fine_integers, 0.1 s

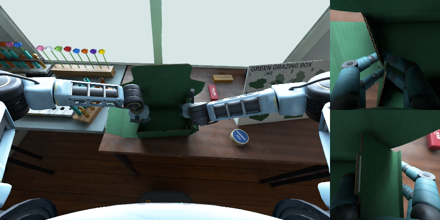R 527 -119 73, 65 -1 -76, 5 -100 5, 30, tips 18 -16 129, 19 31 132, -19 22 131, -19 -14 129. L 476 115 59, 22 1 -98, 1 -100 -1, 0, tips 20 -1 126, 19 -13 129, -19 -8 127, -19 5 126. Base. Head 0 54. Camera 126 1 617, 59 0 -81, 0 -100 0
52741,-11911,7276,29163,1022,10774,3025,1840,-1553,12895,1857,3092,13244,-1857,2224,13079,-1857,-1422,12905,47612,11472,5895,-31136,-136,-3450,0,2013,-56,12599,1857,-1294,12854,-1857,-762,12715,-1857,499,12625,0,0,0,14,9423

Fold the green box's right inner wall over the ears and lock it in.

51993,-12116,7843,29583,72,11359,3094,1840,-1598,12916,1857,3240,13240,-1857,2379,13079,-1857,-1566,12903,47635,11398,5685,-31172,-140,-3373,0,1882,-1905,11325,1857,2274,10415,-1857,2464,10373,-1857,-2376,10461,-8,0,0,16,9423
